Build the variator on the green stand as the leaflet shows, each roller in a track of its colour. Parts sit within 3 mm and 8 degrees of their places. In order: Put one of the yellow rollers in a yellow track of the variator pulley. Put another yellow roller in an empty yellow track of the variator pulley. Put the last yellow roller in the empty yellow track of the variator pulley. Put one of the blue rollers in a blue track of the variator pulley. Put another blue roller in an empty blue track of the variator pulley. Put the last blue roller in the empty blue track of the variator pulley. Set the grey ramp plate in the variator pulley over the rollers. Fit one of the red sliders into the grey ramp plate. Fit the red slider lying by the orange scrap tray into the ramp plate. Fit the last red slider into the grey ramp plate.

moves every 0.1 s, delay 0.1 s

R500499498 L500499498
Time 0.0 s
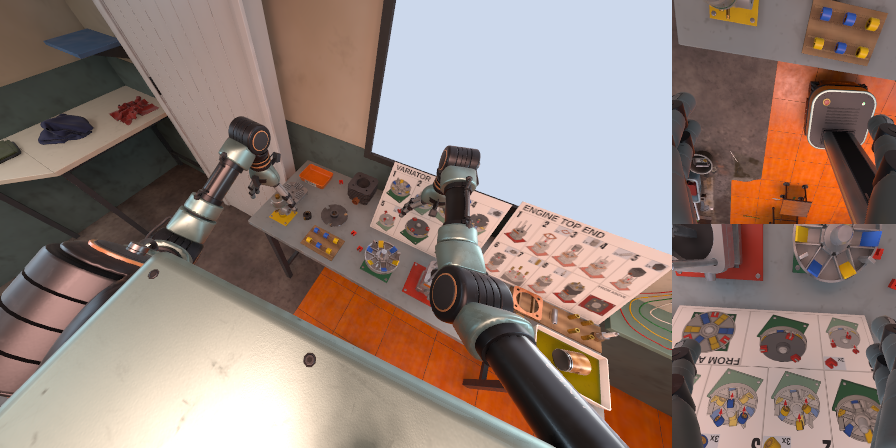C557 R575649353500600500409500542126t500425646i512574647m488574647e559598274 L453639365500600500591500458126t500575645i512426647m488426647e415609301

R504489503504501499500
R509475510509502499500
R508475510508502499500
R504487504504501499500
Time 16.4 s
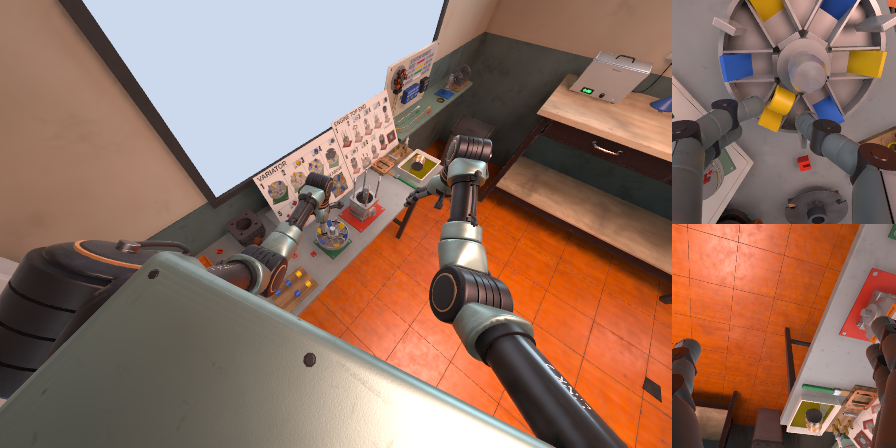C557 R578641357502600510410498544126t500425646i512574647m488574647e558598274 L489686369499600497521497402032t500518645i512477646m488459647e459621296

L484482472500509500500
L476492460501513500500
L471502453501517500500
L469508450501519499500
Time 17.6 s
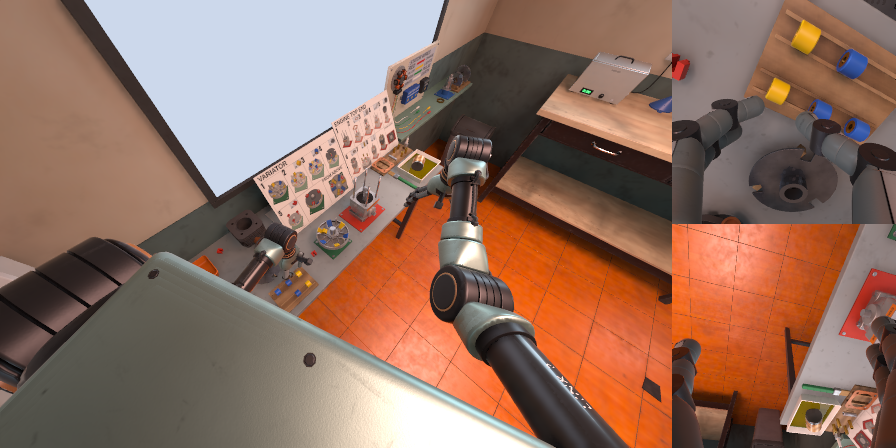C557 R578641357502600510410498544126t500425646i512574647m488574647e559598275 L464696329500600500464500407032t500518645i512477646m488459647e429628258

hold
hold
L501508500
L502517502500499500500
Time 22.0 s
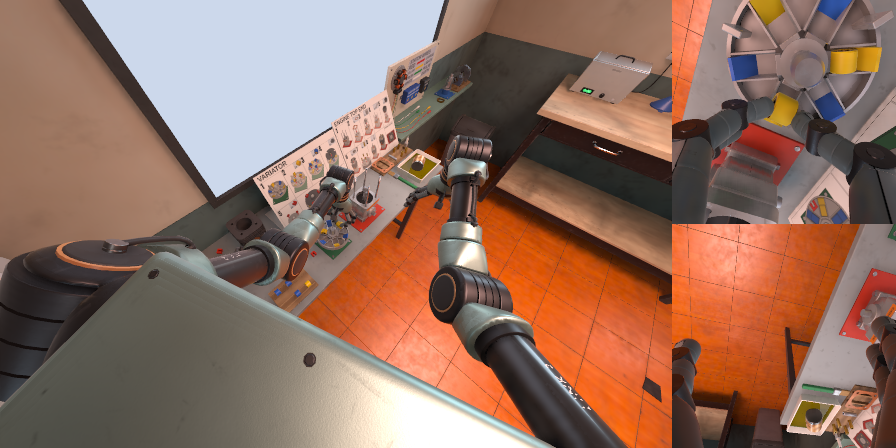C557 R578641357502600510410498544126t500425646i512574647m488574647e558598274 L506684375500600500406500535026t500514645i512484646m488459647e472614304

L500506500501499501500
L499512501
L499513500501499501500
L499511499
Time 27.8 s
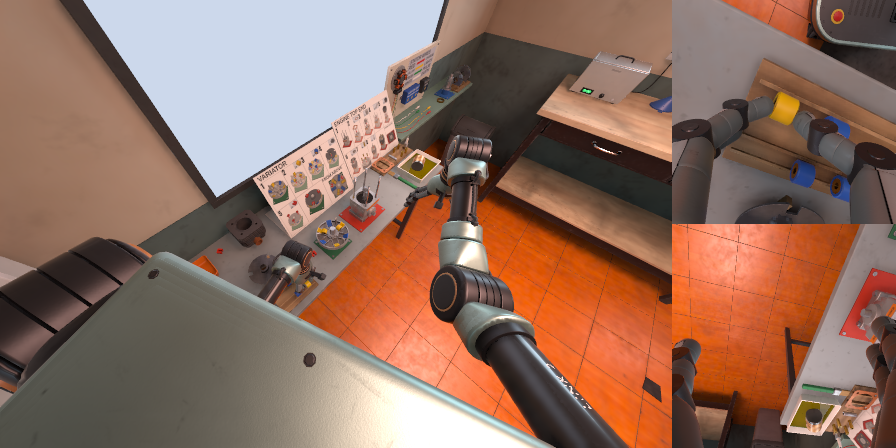C557 R578641357502600510410498544126t500425646i512574647m488574647e559598275 L474705320500600500463500407027t500516646i512484647m488459647e442630249

hold
hold
L500488500500495500500t500499499i500504498
L501476501500488500500t500498499i500503498
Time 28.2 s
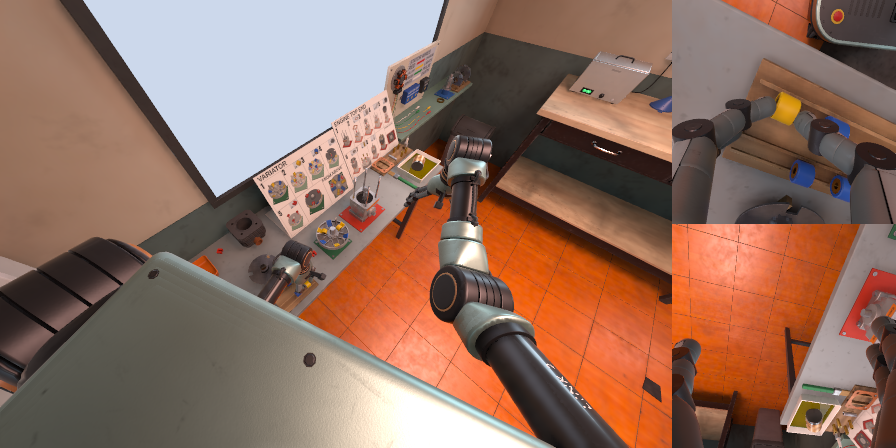C557 R578641357502600510410498544126t500425646i512574647m488574647e559598275 L474705320500600500463500407027t500517646i512486647m488459647e442630249

L504472505500478500500
L507473509500470500500
L510475513500467500500
L511480514500466500500
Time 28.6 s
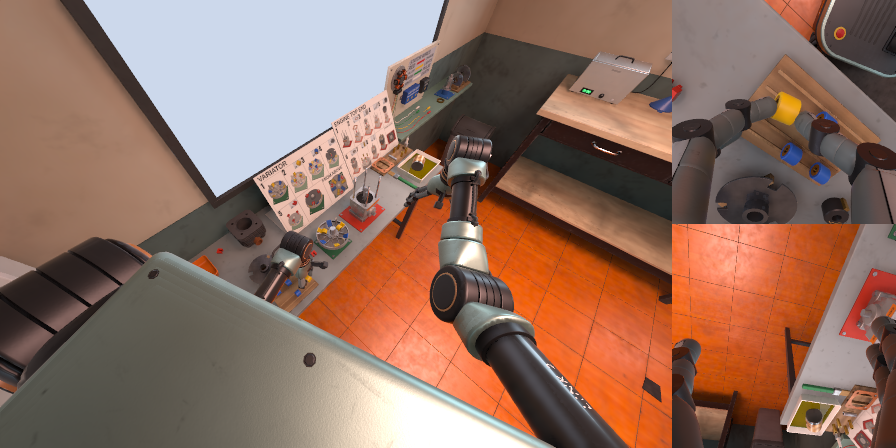C557 R578641357502600510410498544126t500425646i512574647m488574647e559598275 L476694323500600500493500400027t500517646i512486646m488459647e442630251

L512483514500466500500
L512485514500466500500
L512487515500466500500
L512489515500466500500
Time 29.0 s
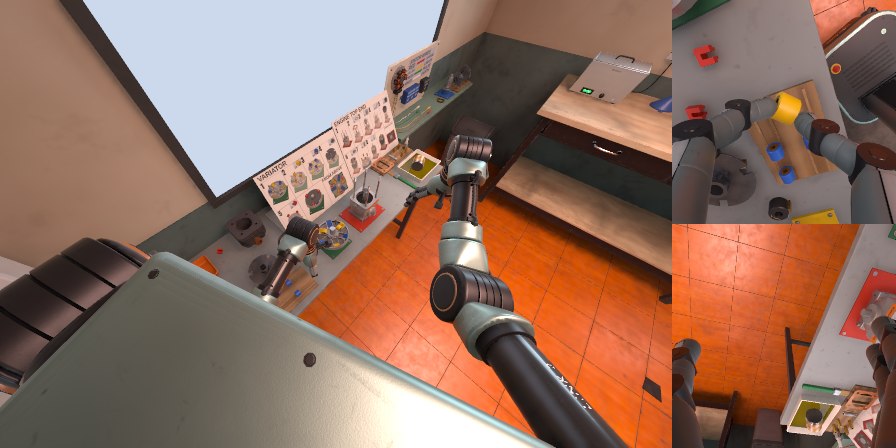C557 R578641357502600510410498544126t500425646i512574647m488574647e559598275 L481687329500600500543500410027t500517646i512486646m488459647e447631257

L512489515500466500500
L512490515500466500500
L512490515500466500500
L513491516501466500500
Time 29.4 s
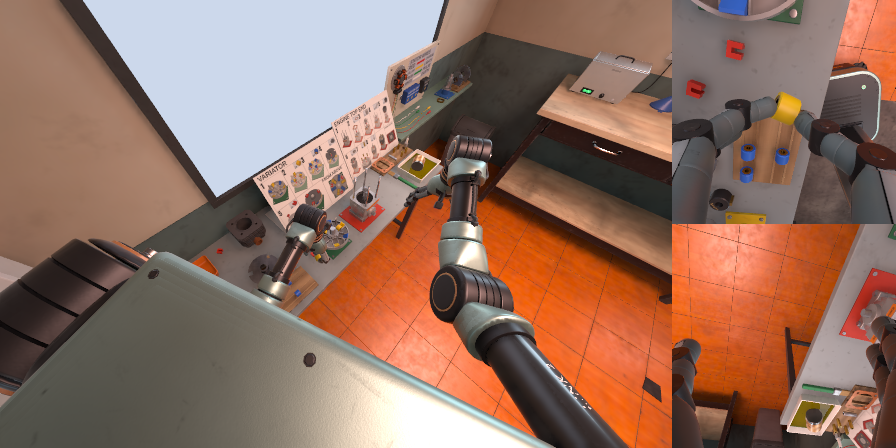C557 R578641357502600510410498544126t500425646i512574647m488574647e559598275 L486682336500600499581500442027t500517646i512486646m488459647e453631264

L513492516501466500500
L513492516500465500500
L513492517500466500500
L514492518500466500500
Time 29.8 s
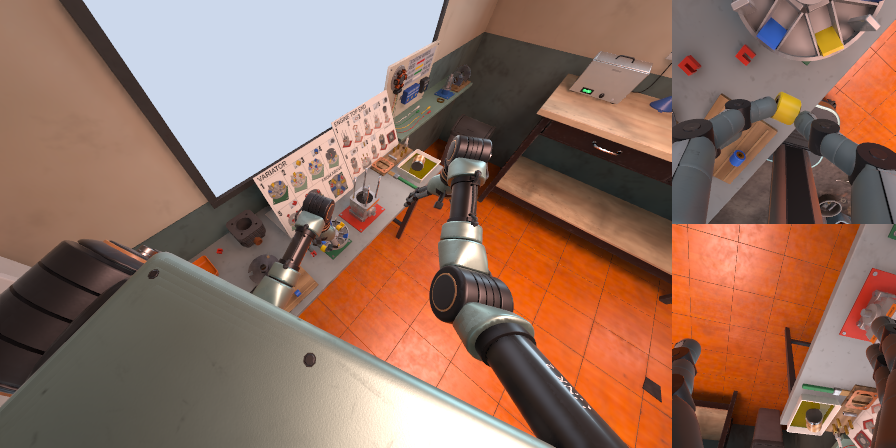C557 R578641357502600510410498544126t500425646i512574647m488574647e558598275 L492679344500600500599500490027t500517646i512486646m488459647e458629272

L515494519500466500500
L516496520501467500500
L516502520501468500500
L514508518500471500500
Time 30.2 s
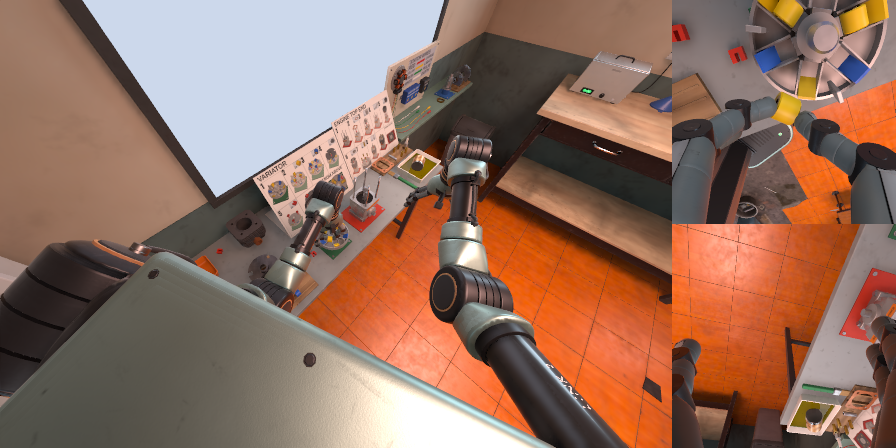C557 R578641357502600510410498544126t500425646i512574647m488574647e558598274 L498677352500600500592500540027t500517646i512486646m488459647e465627280

L509514511500482500500
L504517504501493500500
L500512500
hold
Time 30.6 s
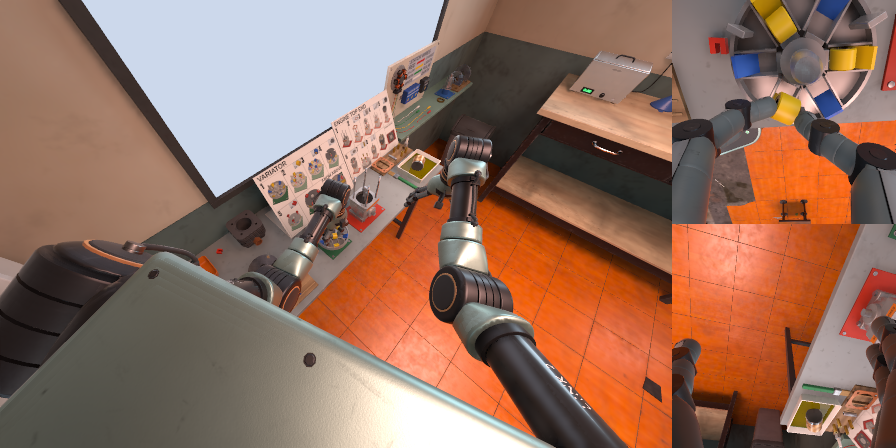C557 R578641357502600510410498544126t500425646i512574647m488574647e558598274 L502683358500600500577500564027t500517646i512486646m488459647e468624286

hold
hold
L501508498500498498500
L501516497501497496500
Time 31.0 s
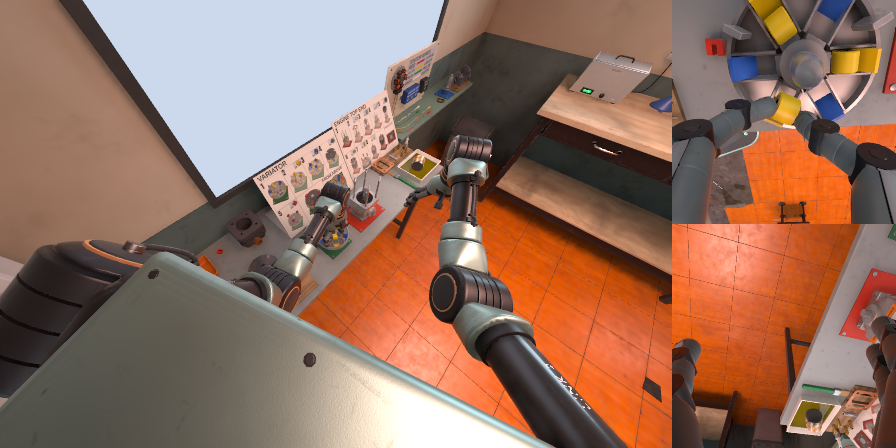C557 R578641357502600510410498544126t500425646i512574647m488574647e558598275 L502684358500600500577500564027t500517646i512486646m488459647e468624286

L500516497501498497500
L499511498
hold
hold
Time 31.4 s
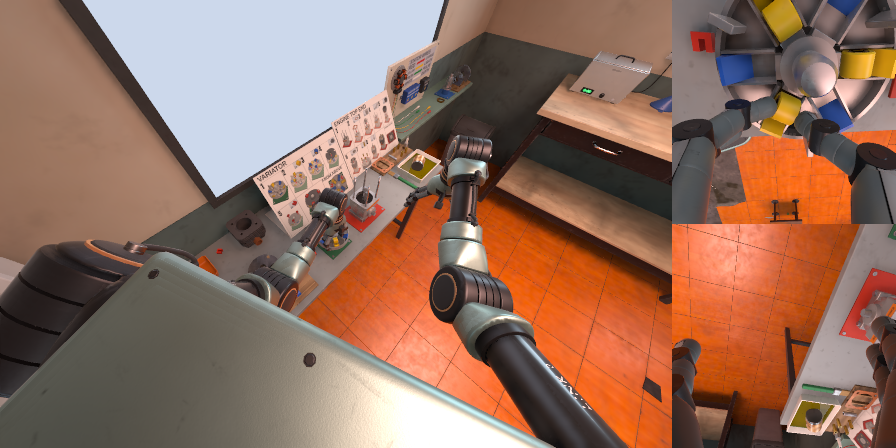C557 R578641357502600510410498544126t500425646i512574647m488574647e558598274 L503691357504600501575497566027t500517646i512486646m488459647e466625285

L500499499
hold
Lt500503500i500491500
Lt500505500i500487499
Lt500507500i500487499
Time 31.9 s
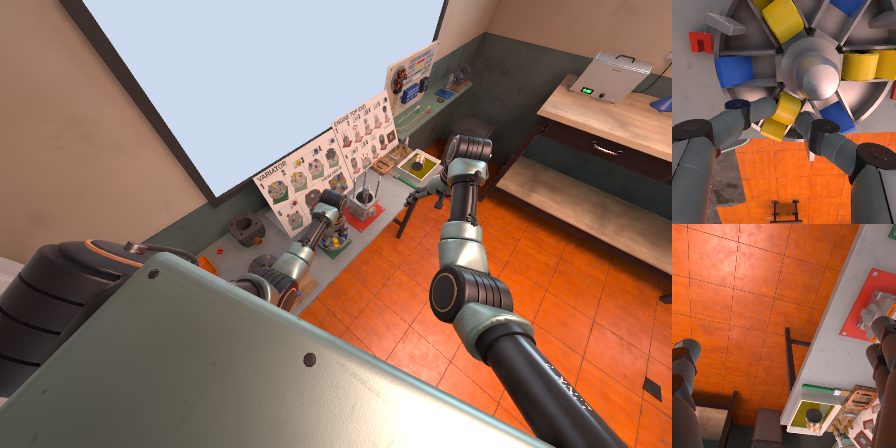C557 R578641357502600510410498544126t500425646i512574647m488574647e558598274 L502691357503600501575497566028t500517646i512485646m488459647e466625285

Lt500502500i500493500
Lt500498500i500500501
Li500503501
Li500503501
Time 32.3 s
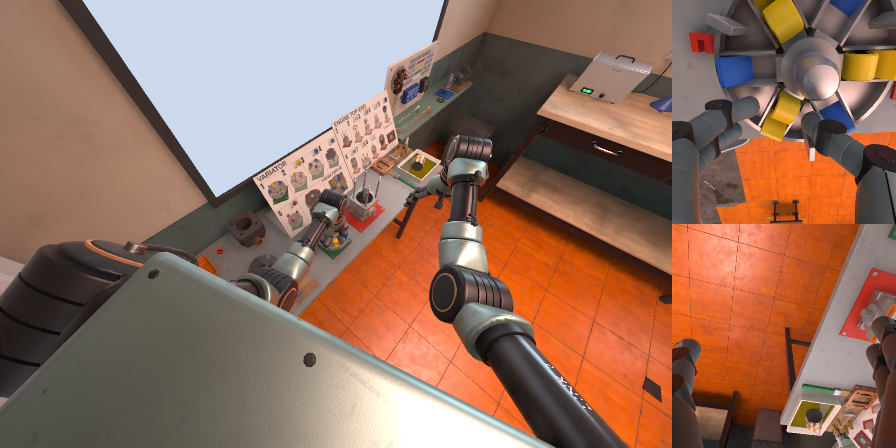C557 R578641357502600510410498544126t500425646i512574647m488574647e558598274 L502691357503600501575497566038t500521646i512474646m488459647e466625285

hold
hold
hold
L501496499
L501493499
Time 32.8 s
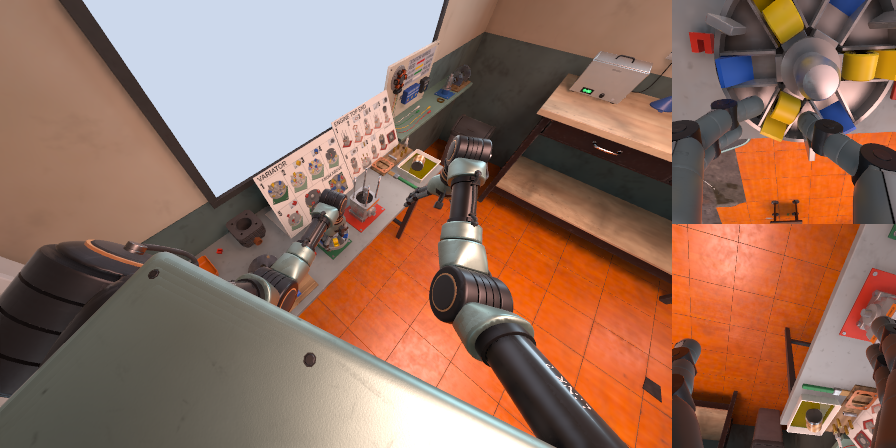C557 R578641357502600510410498544126t500425646i512574647m488574647e558598274 L502691357503600501575497566034t500519646i512477646m488459647e466625285

L501484499
L499476498
L492474493500501500500
L482478485500503500500
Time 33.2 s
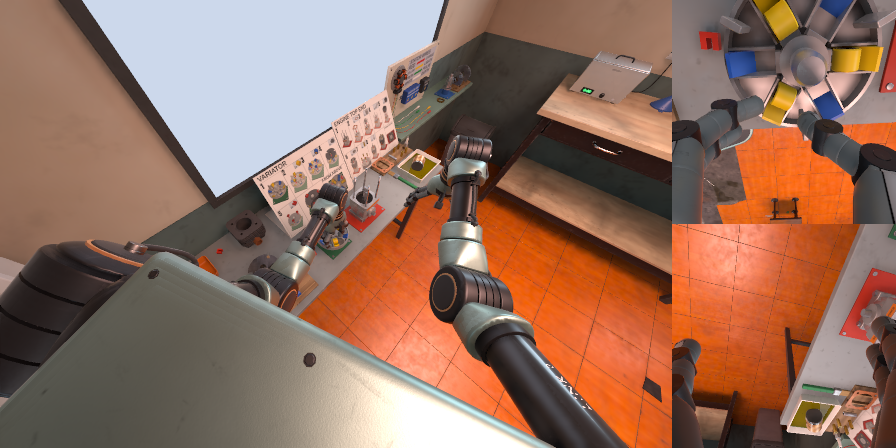C557 R578641357502600510410498544126t500425646i512574647m488574647e558598274 L502684357504600501575496566034t500519646i512477646m488459647e466625284

L469487475500506501500
L459498467499508501500
L453507463499510501500
L452512462500511501500
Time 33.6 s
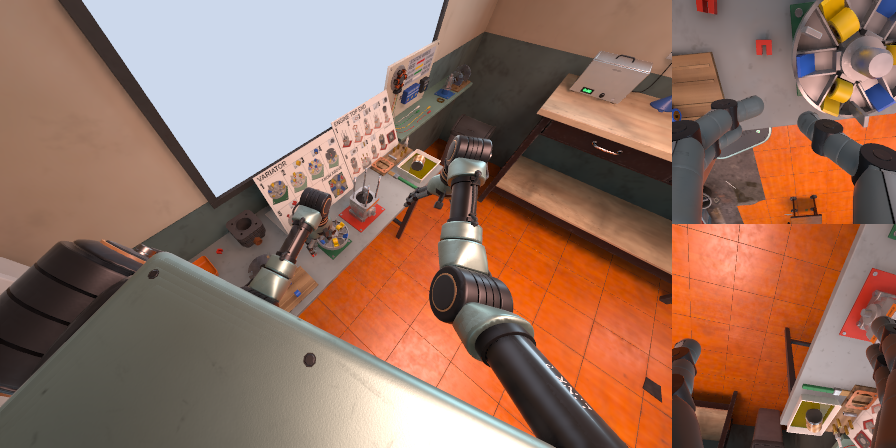C557 R578641357502600510410498544126t500425646i512574647m488574647e558598274 L488680346503600501581497558034t500519646i512477646m488459647e455629275

L452516461500512501500
L454518463499511501500
L457522465499510501500
L464524471500508501500
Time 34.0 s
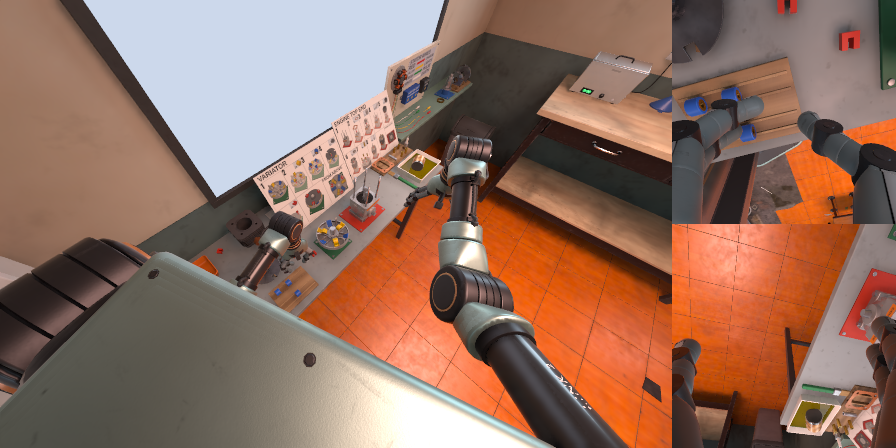C557 R578641357502600510410498544126t500425646i512574647m488574647e559598275 L467687330501600500590499544034t500519646i512477646m488459647e433629261

L475524479500506501500
L486521487500504501500
L495511495
hold
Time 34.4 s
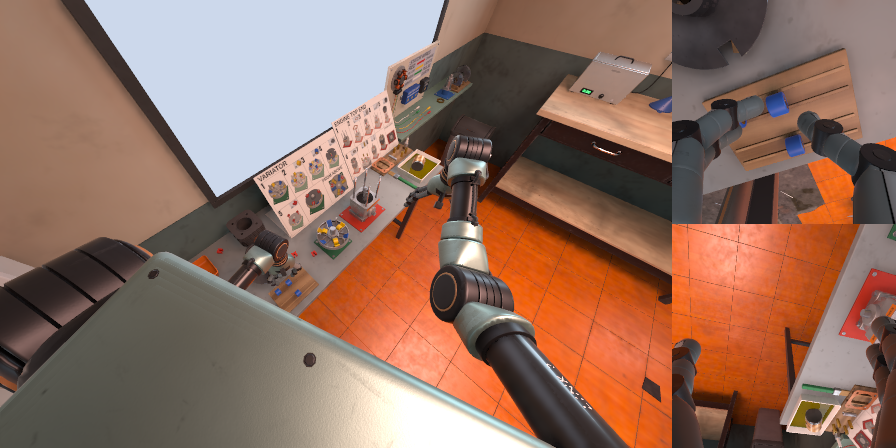C557 R578641357502600510410498544126t500425646i512574647m488574647e559598275 L458697323500600500593500536034t500519646i512477646m488459647e422625253

L501499499
hold
hold
hold
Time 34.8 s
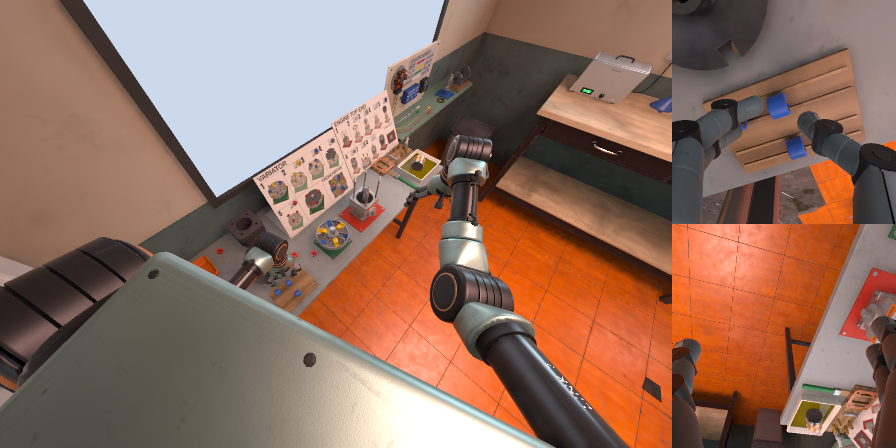C557 R578641357502600510410498544126t500425646i512574647m488574647e559598275 L458697323500600500593500536034t500519646i512477646m488459647e421625253

Lt500498500i500482500m500518500
hold
hold
hold
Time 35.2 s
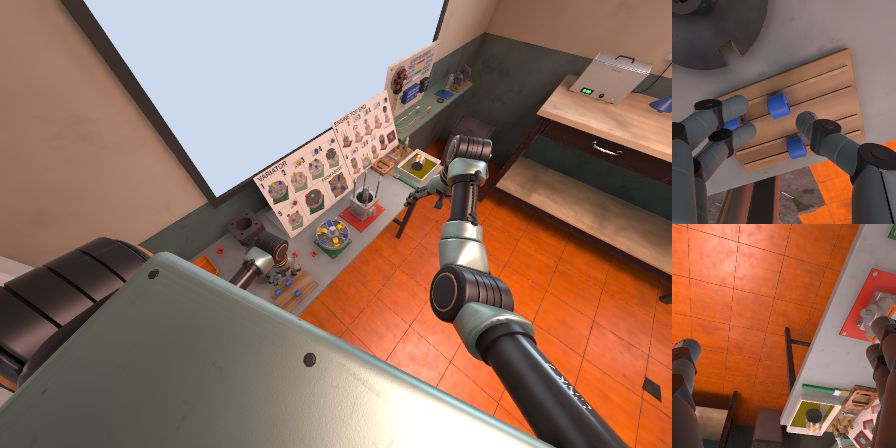C557 R578641357502600510410498544126t500425646i512574647m488574647e559598275 L458697323500600500593500536033t500518646i512463647m488473647e422625253

hold
hold
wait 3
L500508499
L499517499
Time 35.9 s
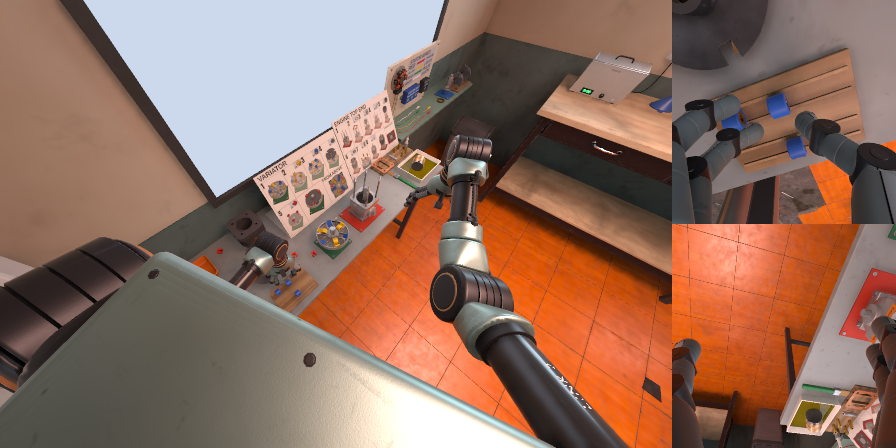C557 R578641357502600510410498544126t500425646i512574647m488574647e559598275 L458698323500600500593500536032t500517645i512459646m488477647e422625253

L499517499
L499512499
L499506498
hold
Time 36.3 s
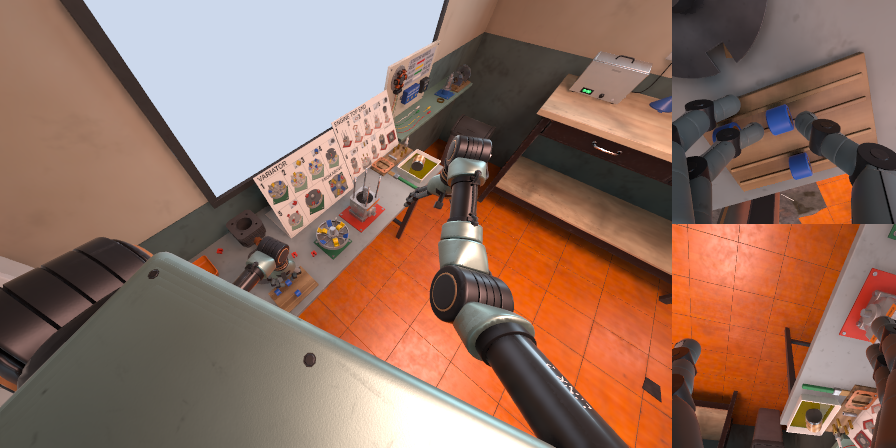C557 R578641357502600510410498544126t500425646i512574647m488574647e559598275 L457705323500600500593500536032t500517645i512459646m488477647e424626253

hold
L500499499
Lt500498500m500509500
hold
Lt500499500
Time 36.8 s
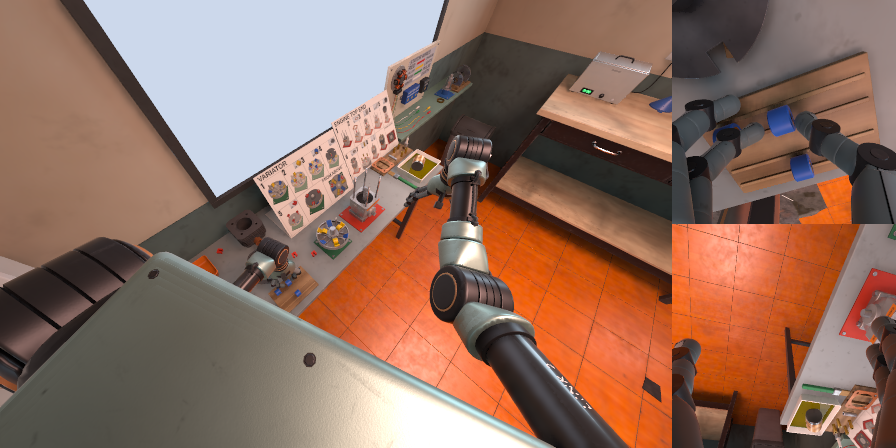C557 R578641357502600510410498544126t500425646i512574647m488574647e559598275 L457705322500600500593500536031t500517645i512459646m488478647e424626253

hold
hold
Lm500503499
Lt500499500m500504499
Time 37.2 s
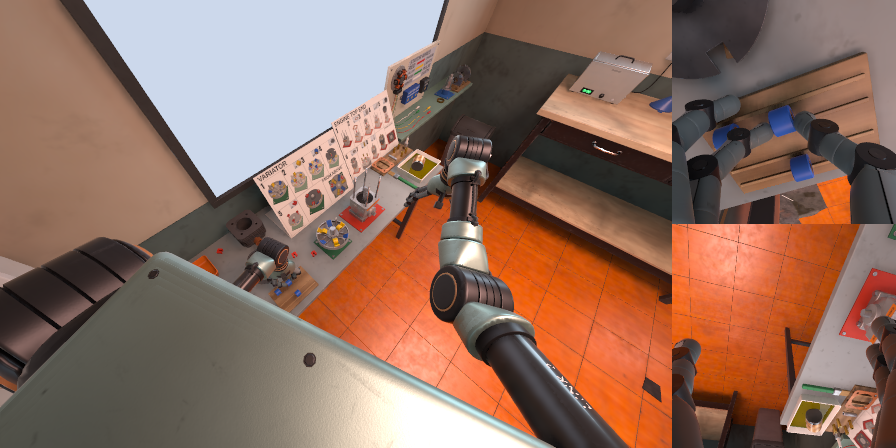C557 R578641357502600510410498544126t500425646i512574647m488574647e559598275 L457705323500600500593500536027t500516646i512459646m488485647e424626253

hold
Lt500498499m500504498
Lt500497499
hold
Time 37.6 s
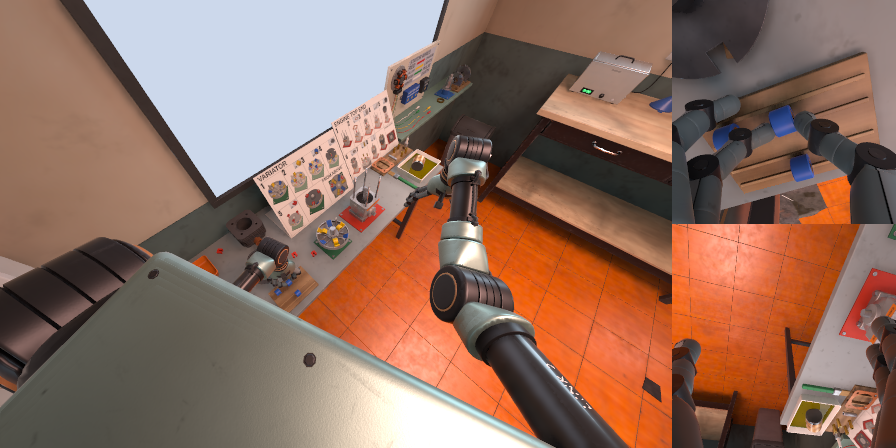C557 R578641357502600510410498544126t500425646i512574647m488574647e559598275 L457705323500600500593500536027t500516646i512459646m488486646e424626253

hold
L502486502500501500500
L506473507500502500500
L515467519500505500500
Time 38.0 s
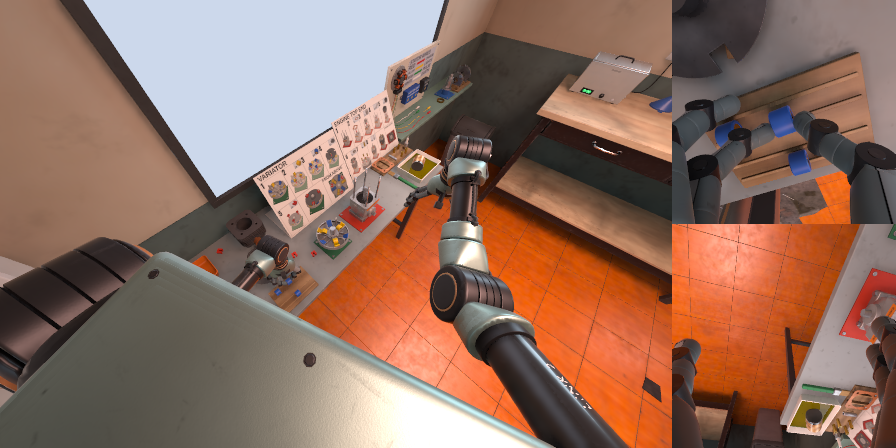C557 R578641357502600510410498544126t500425646i512574647m488574647e559598275 L458701324500600500594500535026t500516646i512459646m488486646e423626253

L523467530500508500500
L529469539500510500500
L531472541500511501500
L532474542500512501500
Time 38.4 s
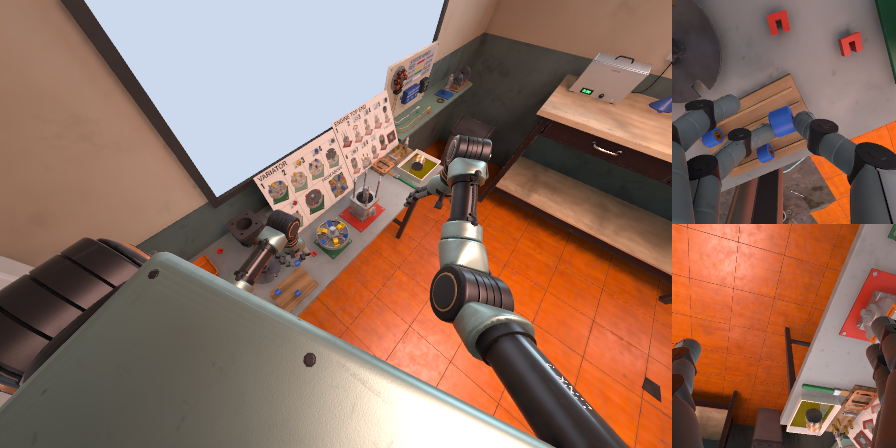C557 R578641357502600510410498544126t500425646i512574647m488574647e559598275 L468688338500600500597500523026t500516646i512459646m488486646e431628264

L532476542500512500500
L532478543500512500500
L532480545501512500500
L534484546501512500500
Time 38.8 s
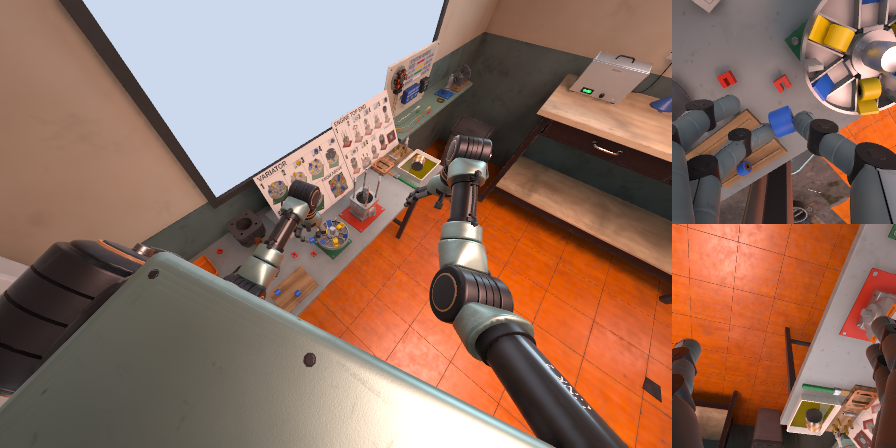C557 R578641357502600510410498544126t500425646i512574647m488574647e559598275 L482678357500600499600501506026t500516646i512459646m488486646e448628282

L534489545501511500500
L528501538501509500500
R500499498 L521512528501507500500
L512519515
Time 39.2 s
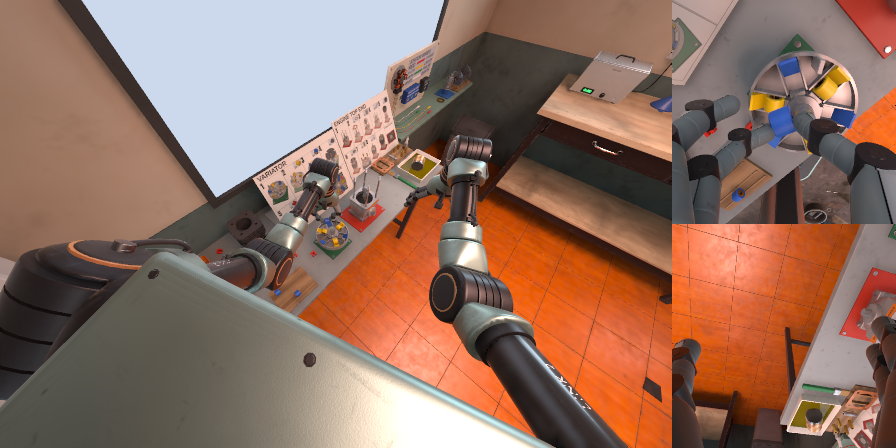C557 R578641357502600510410498544126t500425646i512574647m488574647e558598274 L495677375499600500600501490026t500516646i512459646m488486646e463619300

L504521504
L499514499
L499504498500500499500
hold
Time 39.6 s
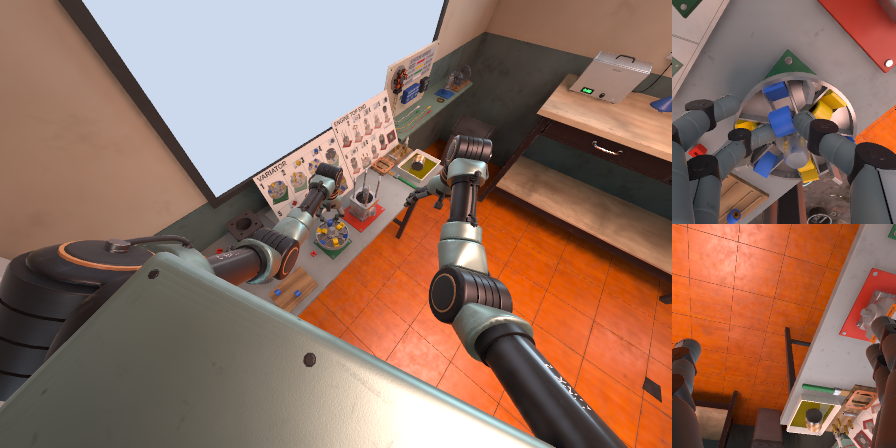C557 R578641356502600510410498544126t500425646i512574647m488574647e558598274 L497684378499600500599501488026t500516646i512459646m488486646e467615305

hold
L500508498501502498500
L499517497502504497500
L499517497501503498500
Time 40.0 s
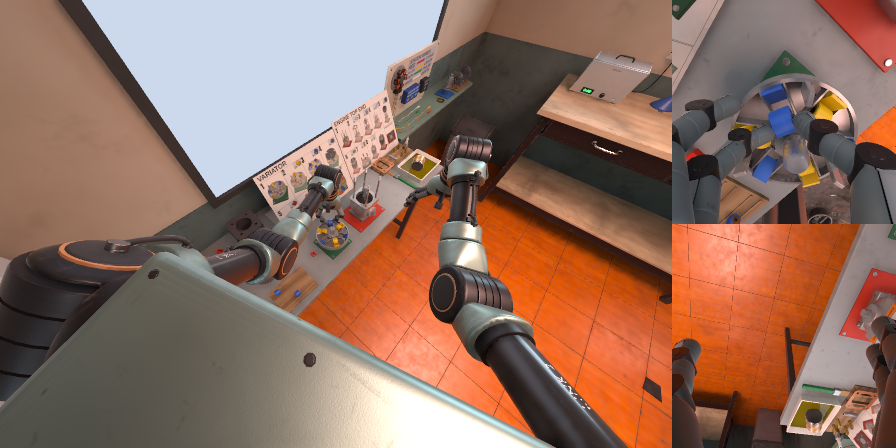C557 R577641357502600510410498544126t500425646i512574647m488574647e558598274 L497687378502600500599498486026t500516646i512459646m488486646e466615305

L500511498
L500504499
hold
Lt500499500m500499501
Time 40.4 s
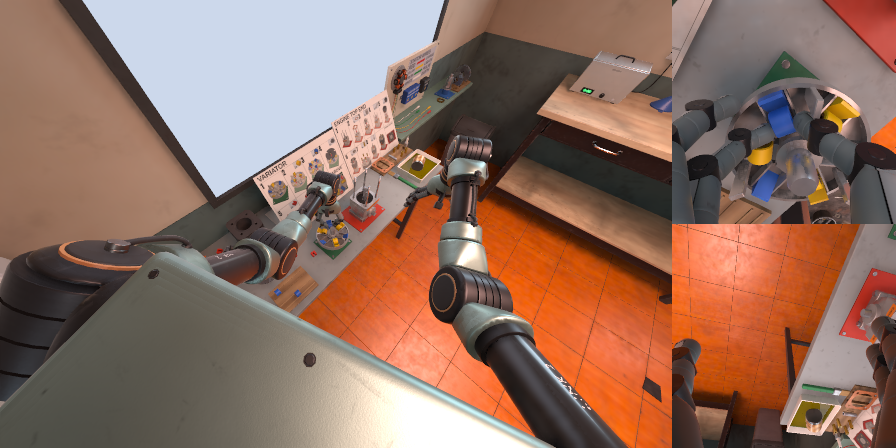C557 R578641357502600510410498544126t500425646i512574647m488574647e558598274 L497691378503600501599497484026t500516646i512459646m488486646e466615305

hold
Lt500502500m500491501
Lt500503499m500487499
Lt500504499m500489498
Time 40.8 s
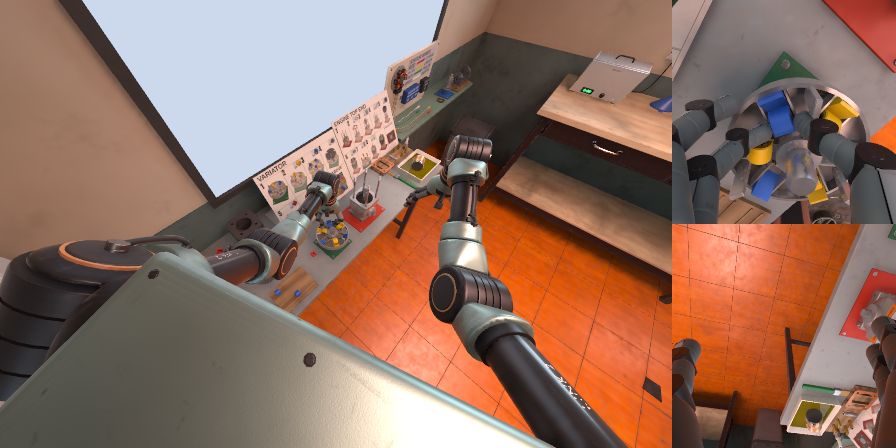C557 R578641357502600510410498544126t500425646i512574647m488574647e558598274 L497691378503600501599497484029t500517646i512459646m488481647e466615305

Lt500501500m500495499
Lt500499500m500501500
Lm500503501
Lt500499500
hold
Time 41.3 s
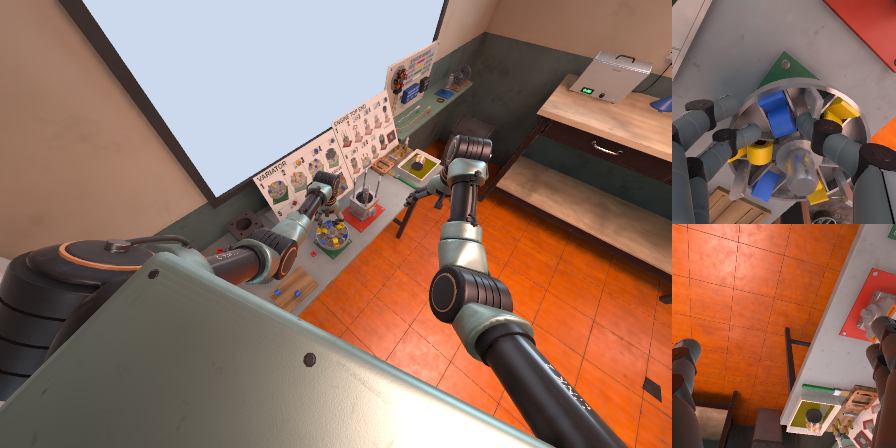C557 R578641357502600510410498544126t500425646i512574647m488574647e558598274 L497691378503600501599497484034t500518645i512459646m488475646e466615305

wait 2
L501496498
L501492498
L501483498
L499474497500502500500
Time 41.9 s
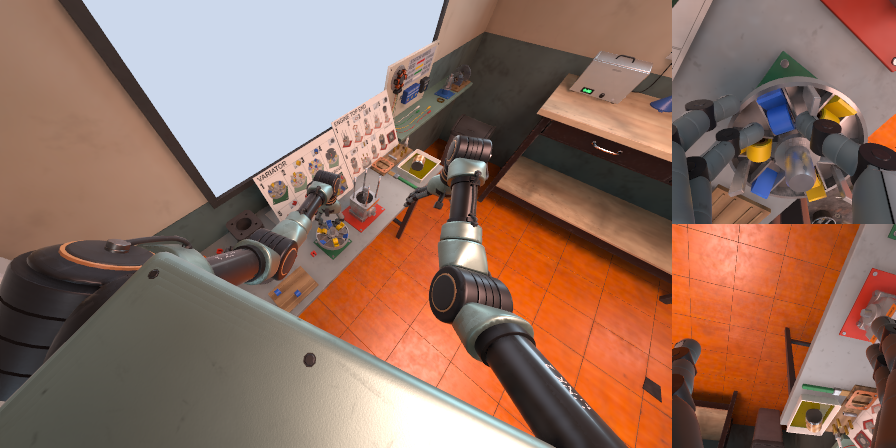C557 R578641357502600510410498544126t500425646i512574647m488574647e558598274 L497690377503600501599497484033t500518645i512459646m488477646e466615304

L493470490500510500500
L486471480500519500500
L477479469500529500500
L472490462500536501500
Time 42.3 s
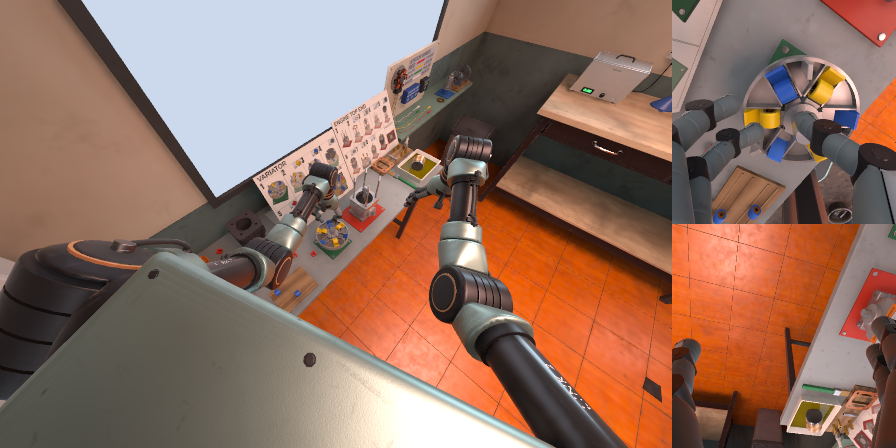C557 R577641356502600509410498544126t500425646i512574647m488574647e558598274 L494679373503600501595497470033t500518645i512459646m488477646e461619299

L471498460500539501500
L473502462500539501500
L474505464500540501500
L476506466500539501500
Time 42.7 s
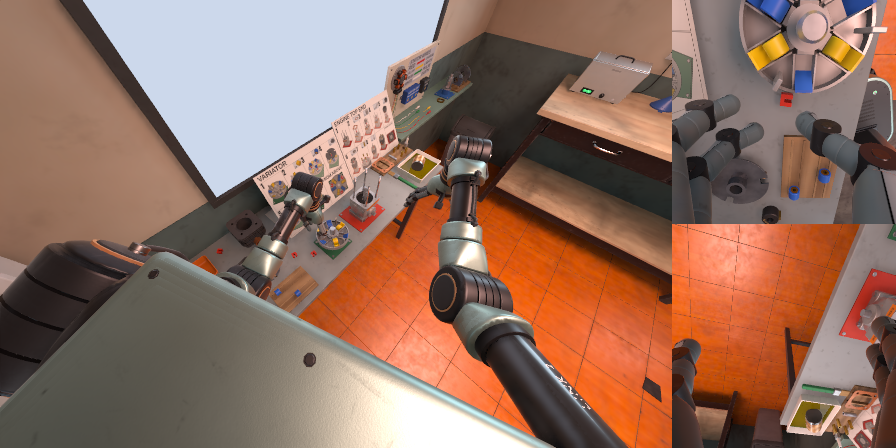C557 R578641357502600510410498544126t500425646i512574647m488574647e559598275 L482677357502600500565499424033t500518645i512459646m488477646e449627285

L477507466499539501500
L477508467499539500500
L476509467500540500500
L477509468501539500500
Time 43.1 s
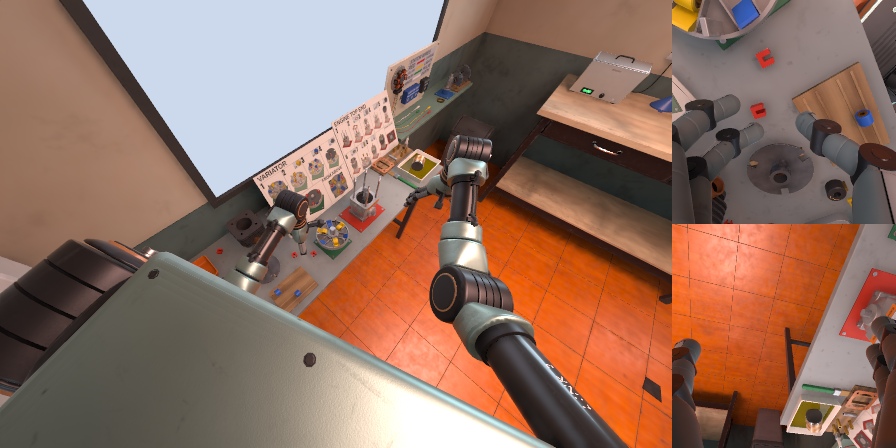C557 R578641357502600509410498544126t500425646i512574647m488574647e559598275 L472680343501600499511499401033t500518645i512459646m488477646e436629272

L477509467501539500500
L476510467500539500500
L475512465500540501500
L475514464501539500500
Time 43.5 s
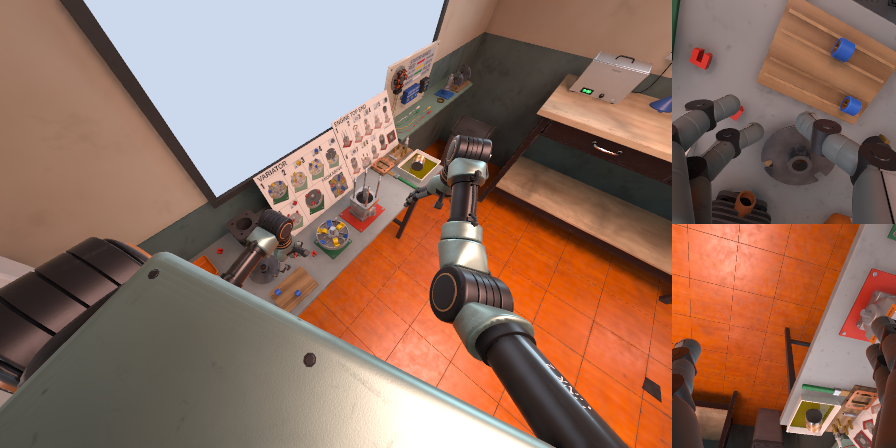C557 R578641357502600510410498544126t500425646i512574647m488574647e559598275 L461685329501600499454500411033t500518645i512459646m488477646e422626260

L474518462501538500500
L474520464500535500500
L481520474500527500500
L489519483500518500500
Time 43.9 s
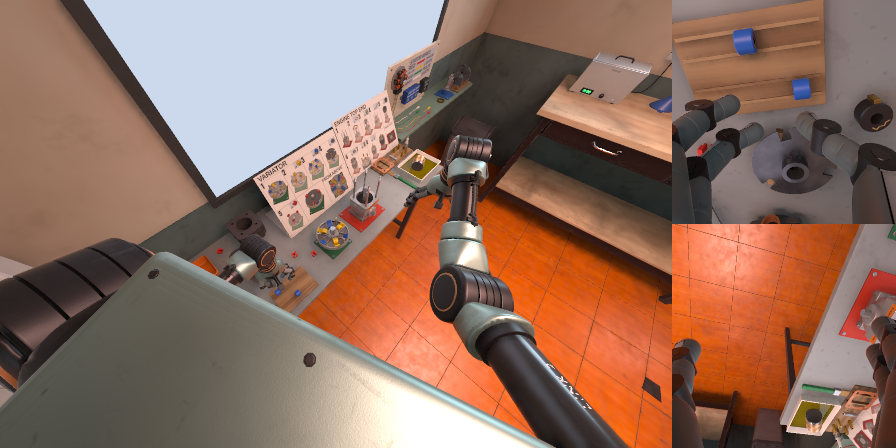C557 R578641357502600510410498544126t500425646i512574647m488574647e559598275 L450692315500600500414500449033t500518645i512459646m488477646e408618248

L496512492500508500500
hold
hold
hold
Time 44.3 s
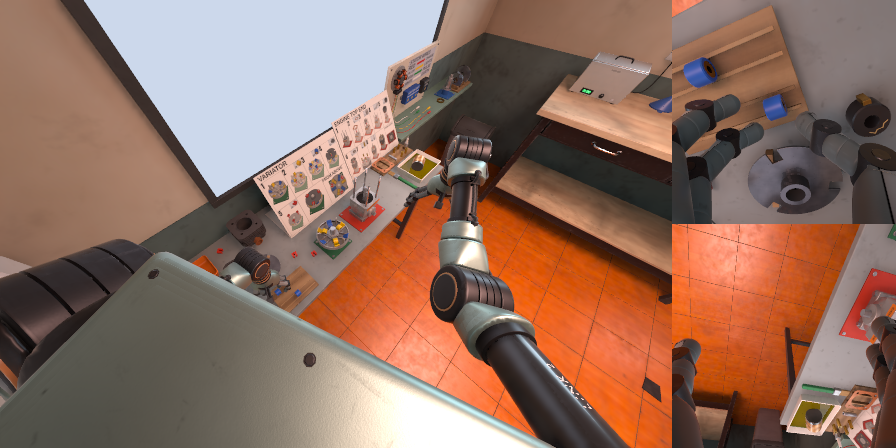C557 R578641357502600510410498544126t500425646i512574647m488574647e559598275 L447698310500600500407500464033t500518645i512459646m488477646e407617245

L502507500
L504516501500499501500
L504516501
L504511500
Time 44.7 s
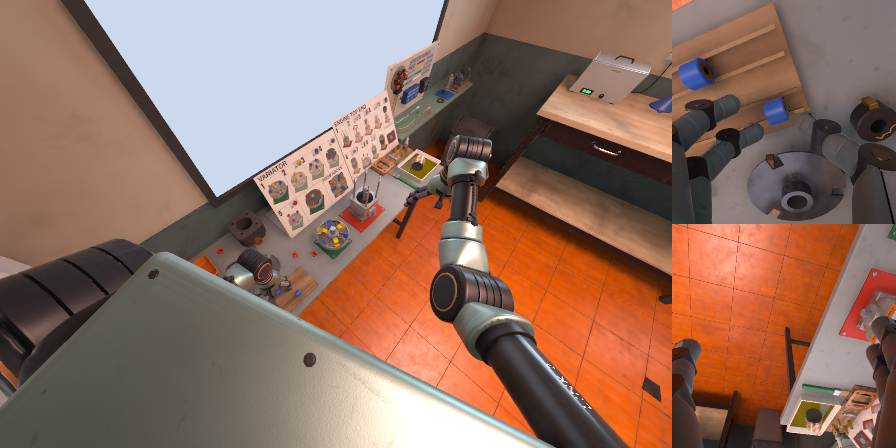C557 R578641357502600510410498544126t500425646i512574647m488574647e559598275 L448701311500600500407500463033t500518645i512459646m488477646e411619245

L502506499
hold
hold
hold
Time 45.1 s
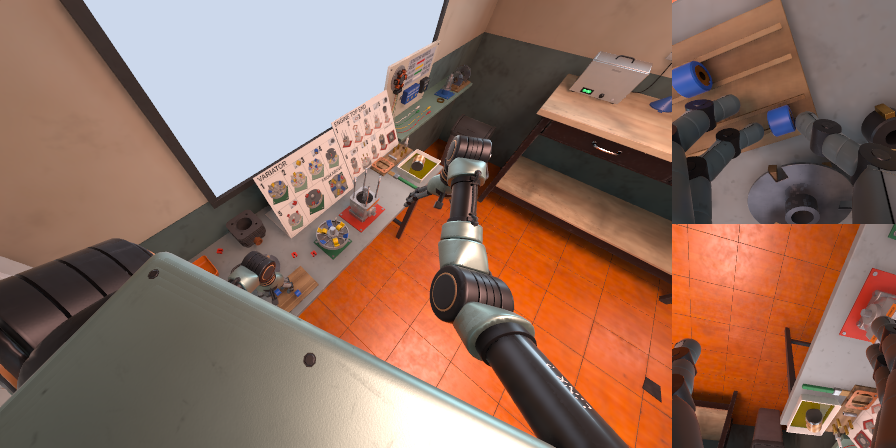C557 R578641357502600510410498544126t500425646i512574647m488574647e559598275 L448705311500600500407499463033t500518645i512459646m488477646e413620244

Lt500498500m500509500
hold
Lm500507500
hold
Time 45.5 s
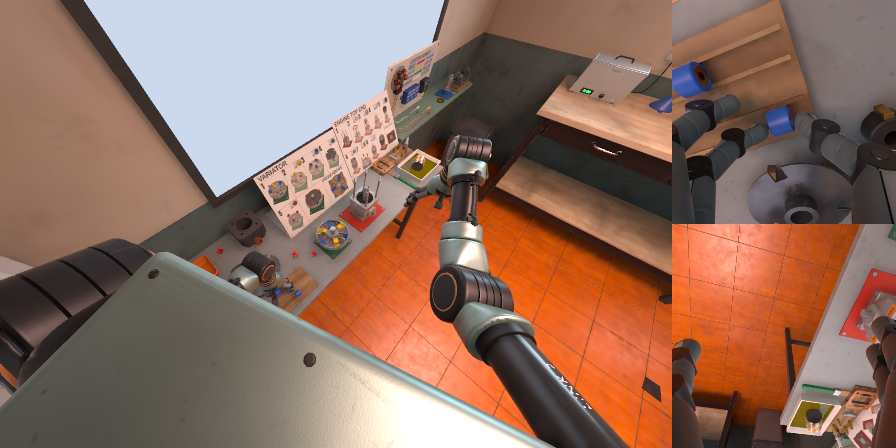C557 R578641357502600510410498544126t500425646i512574647m488574647e559598275 L448705311500600500407500463029t500516645i512459646m488482647e413620245

Lm500502500
Lt500499501m500503500
Lm500504500
hold
Lt500498500m500504499
Lt500497499m500504498
Lt500497498m500503497
